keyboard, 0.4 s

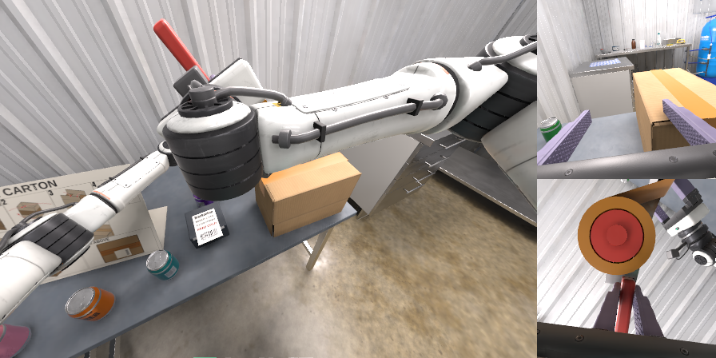R -112 121 356, -29 15 95, -82 47 -32, 22. L -50 380 510, 91 22 34, 36 -4 -93, 128. Base. Head 0 46. Camera 1365, 0 71 70, 100 0 0

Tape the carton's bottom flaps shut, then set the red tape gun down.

R> d81 r4 w31 k4 j8 x22 L> r15 x1
